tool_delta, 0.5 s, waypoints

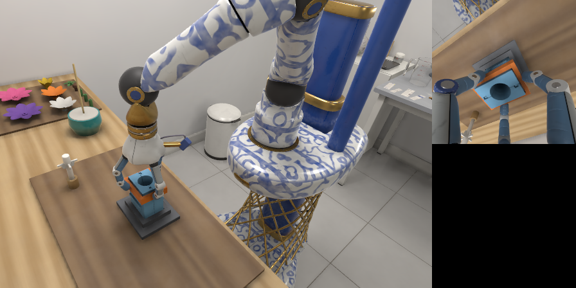R -123 486 488, 0 100 0, -34 0 -94, 73, tips 0 -45 146, 36 21 146, -40 24 146. Base. Camera 602, 5 59 81, 100 -9 0

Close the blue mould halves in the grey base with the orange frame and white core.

R500500512500500500485t500517497i481488495m520486495
